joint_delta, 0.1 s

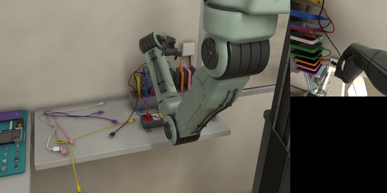R joints 72 29 101 -43 -69 -37, 111 -693 1098, -81 -40 -43, 41 -91 6, 0, tips 23 48 129, 25 62 131, 8 54 76, -14 52 67. Torso joints 645. Camera 285 672 1612, -2 -88 -47, -100 2 -1

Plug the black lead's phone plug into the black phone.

R492502419424562594500t505530477i507472476m500500500r500500500
